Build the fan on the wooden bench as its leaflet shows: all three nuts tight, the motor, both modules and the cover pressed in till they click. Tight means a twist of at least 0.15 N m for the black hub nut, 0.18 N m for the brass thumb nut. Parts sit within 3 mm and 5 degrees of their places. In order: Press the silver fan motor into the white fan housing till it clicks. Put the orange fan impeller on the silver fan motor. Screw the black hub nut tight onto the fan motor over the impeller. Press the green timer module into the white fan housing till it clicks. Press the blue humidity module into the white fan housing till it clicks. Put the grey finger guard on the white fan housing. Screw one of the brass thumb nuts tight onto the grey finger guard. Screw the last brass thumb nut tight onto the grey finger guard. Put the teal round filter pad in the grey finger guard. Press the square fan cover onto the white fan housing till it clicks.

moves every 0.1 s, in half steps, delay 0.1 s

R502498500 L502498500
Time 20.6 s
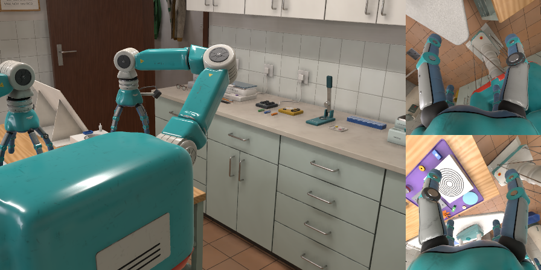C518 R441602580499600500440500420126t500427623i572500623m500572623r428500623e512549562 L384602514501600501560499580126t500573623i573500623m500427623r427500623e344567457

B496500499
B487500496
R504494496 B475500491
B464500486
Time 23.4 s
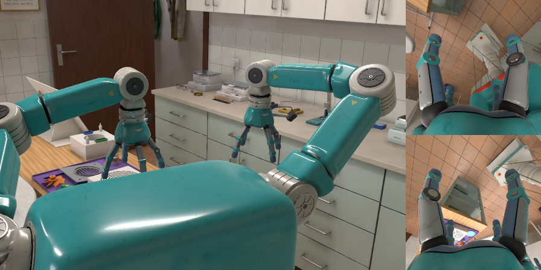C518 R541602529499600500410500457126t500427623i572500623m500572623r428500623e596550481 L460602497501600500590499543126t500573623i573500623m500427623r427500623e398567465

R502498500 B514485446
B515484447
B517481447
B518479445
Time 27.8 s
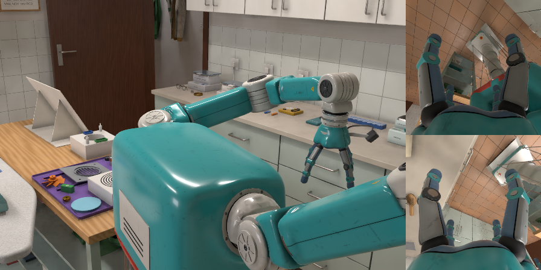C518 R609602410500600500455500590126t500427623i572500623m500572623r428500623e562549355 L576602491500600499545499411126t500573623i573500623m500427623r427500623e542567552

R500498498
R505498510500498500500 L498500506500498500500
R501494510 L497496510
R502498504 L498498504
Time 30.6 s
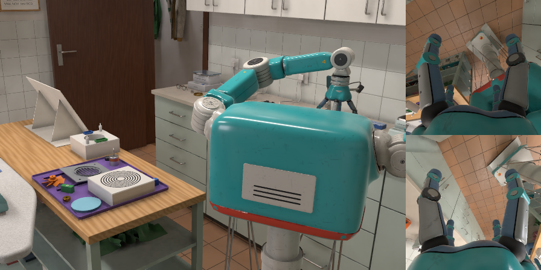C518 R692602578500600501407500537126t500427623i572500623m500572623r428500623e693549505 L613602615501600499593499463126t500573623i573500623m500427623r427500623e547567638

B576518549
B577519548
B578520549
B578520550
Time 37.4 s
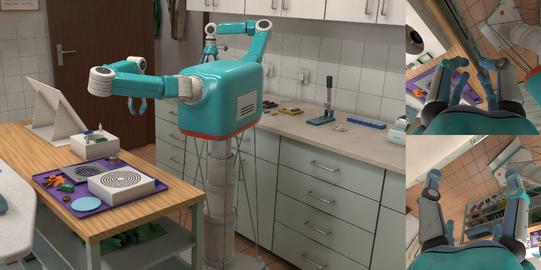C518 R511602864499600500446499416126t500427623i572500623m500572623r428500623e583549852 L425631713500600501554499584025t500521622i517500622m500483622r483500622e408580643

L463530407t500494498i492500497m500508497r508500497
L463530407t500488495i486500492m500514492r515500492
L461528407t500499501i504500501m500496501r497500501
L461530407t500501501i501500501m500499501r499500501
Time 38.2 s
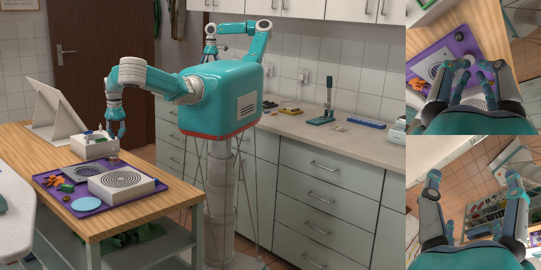C518 R511602864499600500446500416126t500427623i572500623m500572623r428500623e583549852 L409645675500600501554499584021t500517623i517500623m500483623r483500623e442564616

L488508469r499500500
L493502483
L497500492
hold
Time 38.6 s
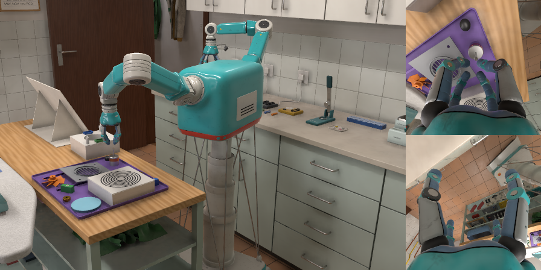C518 R511602864499600500446500416126t500427623i572500623m500572623r428500623e583549852 L407646670500600501554500584022t500518623i518500623m500482623r482500623e444562616

hold
hold
L502496500
L502498500
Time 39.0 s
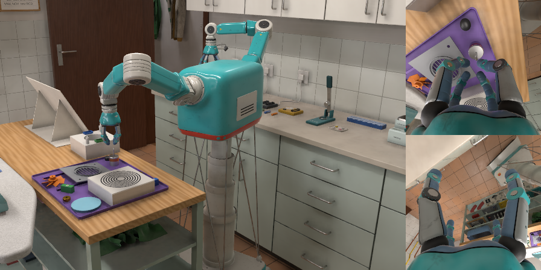C518 R511602864499600500446500416126t500427623i572500623m500572623r428500623e583549852 L407646670500600500554500584022t500518623i518500623m500482623r482500623e444562616

L506510506
L511524509
L509538507
L504546504
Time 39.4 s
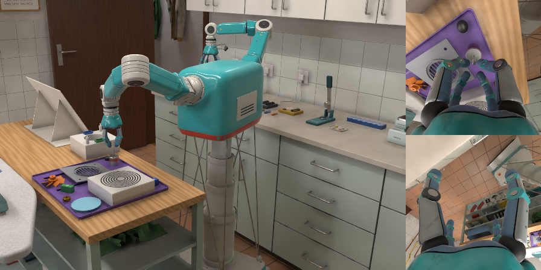C518 R511602864499600500446500416126t500427623i572500623m500572623r428500623e583549852 L408652671500600500554500584022t500518623i518500623m500482623r482500623e441565616

L502544500
L500534500
L500520500
L500508500
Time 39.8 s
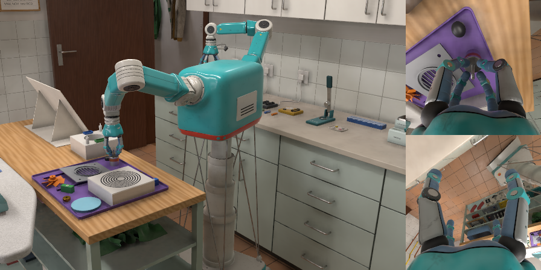C518 R511602864499600500446500416126t500427623i572500623m500572623r428500623e583549852 L408660672500600500554500584022t500518623i518500623m500482623r482500623e437569617

hold
L502498500
Lt500496500i496500500m500504500r504500500
Lt500495500i495500500m500505500r505500500
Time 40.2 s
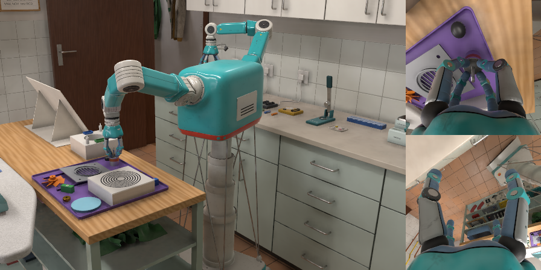C518 R511602864499600500446500416126t500427623i572500623m500572623r428500623e583549852 L408661672500600500554500584021t500517623i517500623m500483623r483500623e436569617

Lt500495500i494500500m500506500r505500500
Lt500495500i494500500m500506500r505500500
Lt500495500i494500500m500506500r505500500
Lt500495500i494500499m500506499r506500499
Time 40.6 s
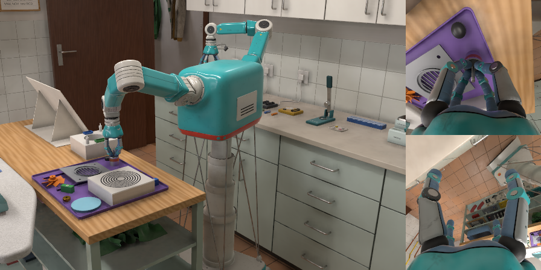C518 R511602864499600500446500416126t500427623i572500623m500572623r428500623e583549852 L408660672500600501554500584008t500510623i512500624m500489624r489500624e437569617

Lt500495500i493500499m500506499r506500499
Lt500495500i493500499m500501499r504500500
Lt500500499i494500500r500500499
Lt500497498i495500497m500506497r505500497
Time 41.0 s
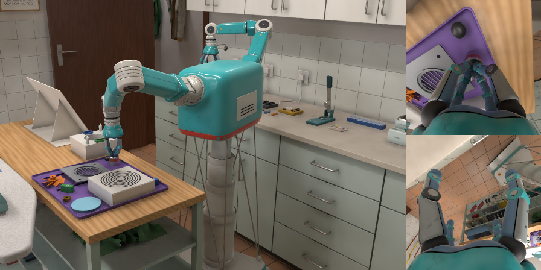C518 R511602864499600500446500416126t500427623i572500623m500572623r428500623e583549852 L408660672500600501554500584004t500507624i507500624m500490624r491500624e437569617

L502500498t500493496i491500494m500512494r511500494
Lt500490494i487500491m500516491r516500491
Lm500515492
Lt500491495r514500492
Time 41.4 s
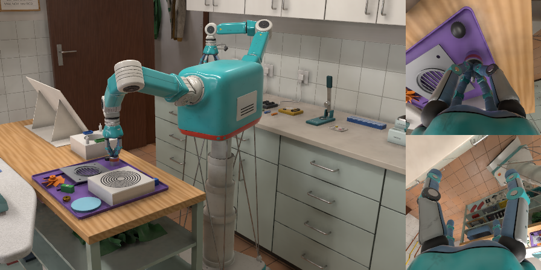C518 R511602864499600500446500416126t500427623i572500623m500572623r428500623e583549852 L408661672500600501554500584001t500506623i506500623m500492623r492500623e437569617

Lm500514492
hold
hold
L500488498
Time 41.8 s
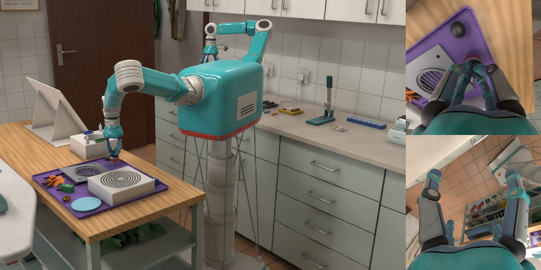C518 R511602864499600500446500416126t500427623i572500623m500572623r428500623e583549852 L408661672500600500554500584001t500506623i506500623m500492623r492500623e437569617

L500476500
L498466502
L496462506
L489456517
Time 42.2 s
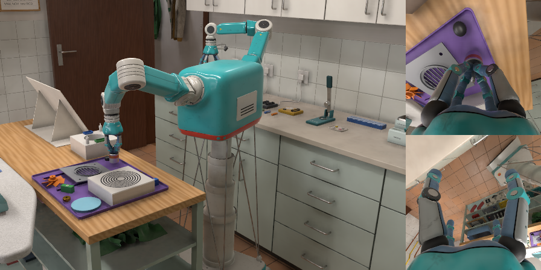C518 R511602864499600500446500416126t500427623i572500623m500572623r428500623e583549852 L408655672500600500554500584001t500506623i506500623m500492623r492500623e439567617

L478454532
L468452549
L457452561
L449452572
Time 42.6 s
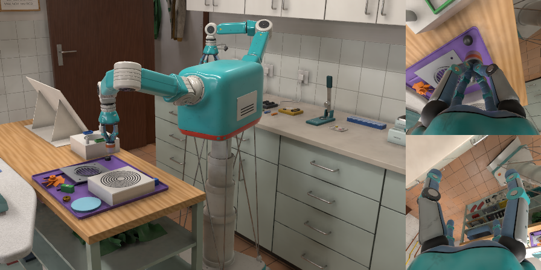C518 R511602864499600500446500416126t500427623i572500623m500572623r428500623e583549852 L401645682500600500554500584001t500506623i506500623m500492623r492500623e431572620

L448454578500498500500e424546552
L444468582
L442484587m499514492
L444492586m499514492
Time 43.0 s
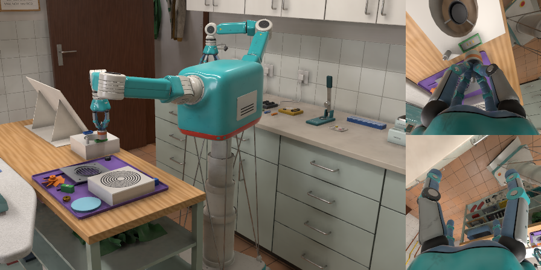C518 R511602864499600500446500416126t500427623i572500623m500572623r428500623e583549852 L388639700501600501553499585001t500506623i506500623m500492623r492500623e414583633

L446494580i488499492m499514492
R502496500 L460496559i488499492m498514492
L477498536i488499493m498514492r514499492
L489500515i488499493m498514492r514499491
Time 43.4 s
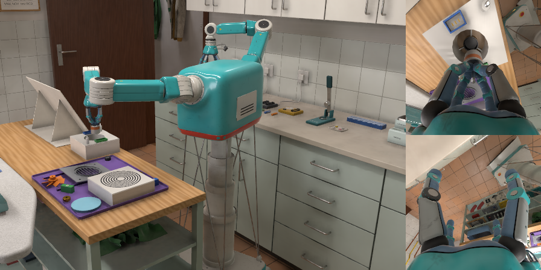C518 R510602864499600500446500416126t500427623i572500623m500572623r428500623e583549852 L379639714501600500553499585001t500506623i506500623m500492623r492500623e406589647

L496500506i488499493m498514492r514499491
Li488499493m498514492r514499491
Li488499493m498514492r514499492
Lt499492495i488499493m498514492r514499492
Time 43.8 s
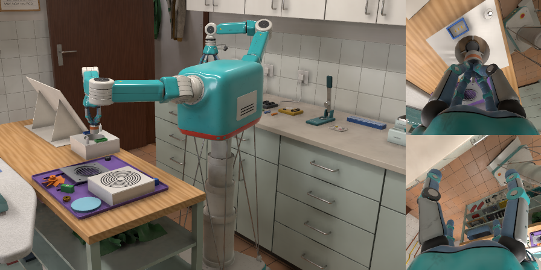C518 R510602864499600500446500416126t500427623i572500623m500572623r428500623e582549852 L378640715500600501553499585001t500506623i506500623m500492623r492500623e405589648

Lt499492495i488499493m498514492r514499492
Lt499492495i488499493m498514492r514499492
Li488499493m498514492r514499492
L502494498i488499493m498514492r514499492
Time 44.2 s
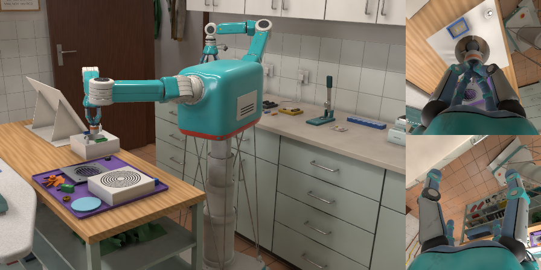C518 R510602864499600500446500416126t500427623i572500623m500572623r428500623e582549852 L378640715500600501553499585001t500506623i506500623m500492623r492500623e405589647

L502492498i488499493m498514492r515499492
Li488499493m498514491r515499491
Lt499492496i489499493m498514492r515499491
L502494500i489499493m498514491r514499491
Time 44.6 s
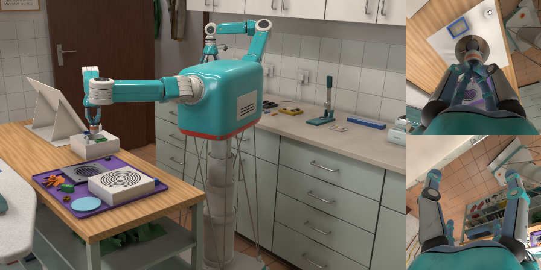C518 R510602864499600500446500416126t500427623i572500623m500572623r428500623e582549852 L379640714500600501553499585001t500506623i506500623m500492623r492500623e405589647

Li489499493m498514492r514499491
Lt499492495i488499493m498514492r514499491
Lt499492495i488499493m498514492r514499492
Lt499492495i489499493m498514492r514499492
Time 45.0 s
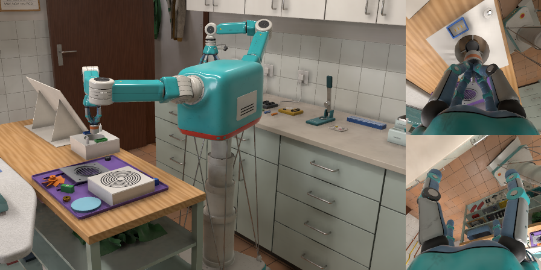C518 R510602864499600500446500416126t500427623i572500623m500572623r428500623e582549852 L379639714500600501553499585001t500506623i507500623m500492623r492500623e405589647

Li489499494m498514492r514499492
Li489499493m498514491r515499491
L500504500498500500500t499492496i489499494m498514492r515499491
L498522500496500500500t499492496i489499494m498514492r515499491
L496542500496500498500t499492496i489499494m498514492r515499492
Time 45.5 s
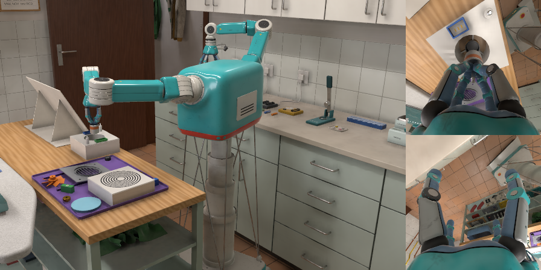C518 R511602864499600500446500416126t500427623i572500623m500572623r428500623e582549852 L379640714500600500553500585001t500506623i507500623m500492623r492500623e405589648

L498558502t499492495i489499493m498514492r515499491
L500560502498500500500t499492495i488499493m498514492r515499491
L502544498t499492495i489499493m498514492r514499491
L502530500t499492495i489499493m498514491r514499491
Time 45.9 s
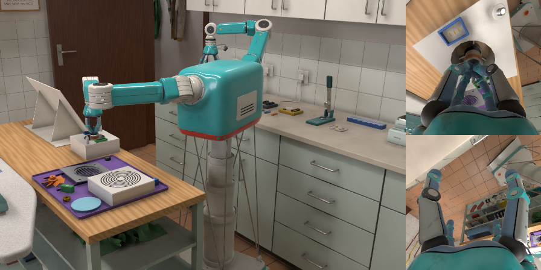C518 R510602864499600500446500416126t500427623i572500623m500572623r428500623e582549852 L378654715501600497553502585001t500506623i507500623m500492623r492500623e404596650

L502524500t499492496i489499494m498515492r514499492
L502520500t499492496i489499494m498514492r514499492
L502516500t499492496i489499494m498514492r514499492
L502512500t499492495i489499493m498515491r515499490
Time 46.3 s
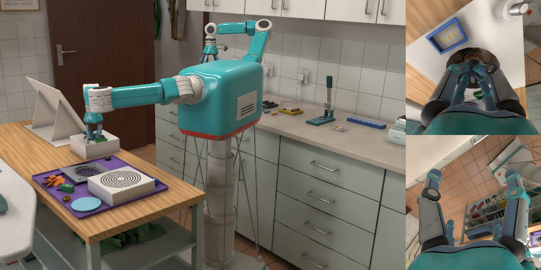C518 R510602864499600500446500416126t500427623i572500623m500572623r428500623e582549852 L378659715501600497553502585001t500506623i507500623m500492623r492500623e404598650

L502508498i489499494m498515492r515499491
L502508500t499493496i489498494m497515492r514499492
Lt499492496i489498494m497515492r514499492
Lt499492496i489498494m497515492r514498492
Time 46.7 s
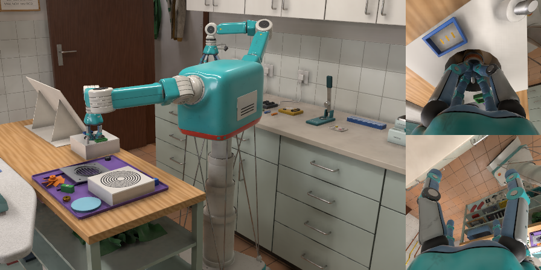C518 R511602864499600500446500416126t500427623i572500623m500572623r428500623e582549852 L378661715500600498553502585001t500506623i507500623m500492623r492500623e404599650

Lt499492496i489498494m497515492r514498492
Lt499493496i489498494m497515492r514498492
Lt500496498i494499497m498508496r508499496
L502502500t500499500i499500500m500501500r501500500
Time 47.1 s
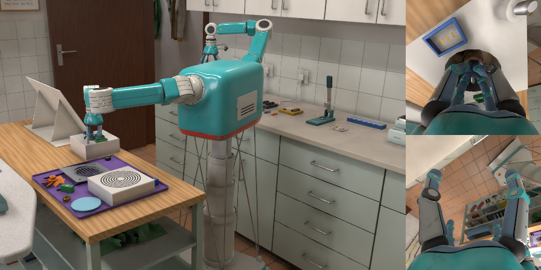C518 R511602864499600500446500416126t500427623i572500623m500572623r428500623e582549852 L378661715500600498553502585001t500506623i507500623m500492623r492500623e404599650

L502500500t500501500i501500500m500499500r499500500
Lt500503500i503500500m500498500r497500500
Lt500504499i504500499m500496499r496500499
Lt500507500i507500500m500494500r494500500
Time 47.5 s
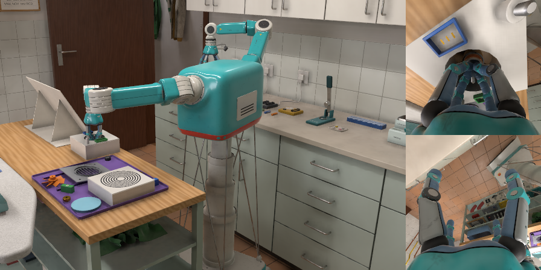C518 R511602864499600500446500416126t500427623i572500623m500572623r428500623e582549852 L378661715500600498553502585004t500508623i508500623m500490623r490500623e404599650

Lt500508500i507500500m500493500r494500500
Lt500508501i507500501r495500501
L502490498t500512501i511500501m500489500r490500500
L502474498t500517501i516500501m500485500r484500500
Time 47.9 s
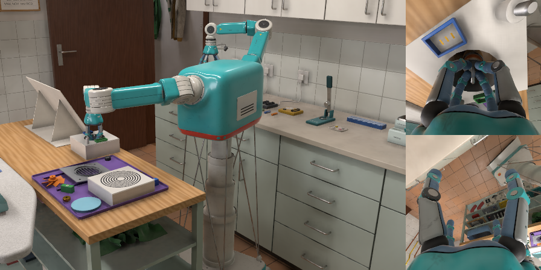C518 R511602864499600500446500416126t500427623i572500623m500572623r428500623e582549852 L378661715501600497553502585018t500515622i515500622m500484623r485500623e404599650

L500454498t500510500i511500500m500491500r490500500
L500440494t500502500i504500500m500497500r496500500
L496434476
L490436445t500497500
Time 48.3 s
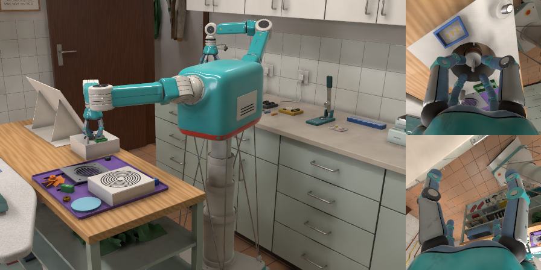C518 R511602864499600500446500416126t500427623i572500623m500572623r428500623e582549852 L378651714501600498553502585039t500527623i526500623m500474623r474500623e405593647

L484448417i499500500
L483468403502500500500
L482486399
L480496395
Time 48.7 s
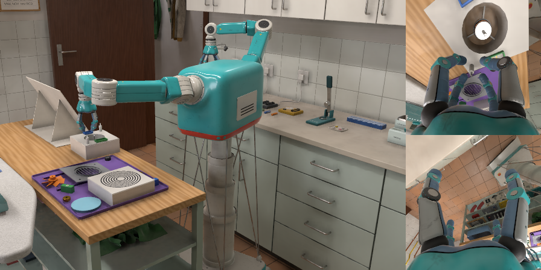C518 R511602864499600500446500416126t500427623i572500623m500572623r428500623e582549852 L374642695500600498553501585036t500524623i525500623m500475623r475500623e413585634

L480502395
L480510397502500500500
L480516397
L482518397
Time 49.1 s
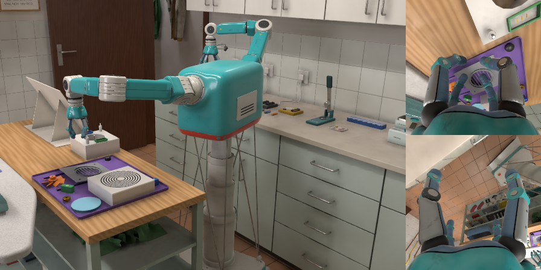C518 R511602864499600500446500416126t500427623i572500623m500572623r428500623e582549852 L369644673500600499553500585036t500524623i525500623m500475623r475500623e423580624

L482520397
L482520399500500500500
L482520399
L482522397502500500500
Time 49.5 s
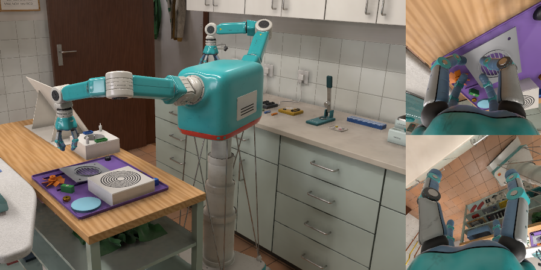C518 R511602864499600500446500416126t500427623i572500623m500572623r428500623e582549852 L365649650500600500553500585036t500524623i525500623m500475623r475500623e428577620

L483520403
L483516413
L487512431
L493508454
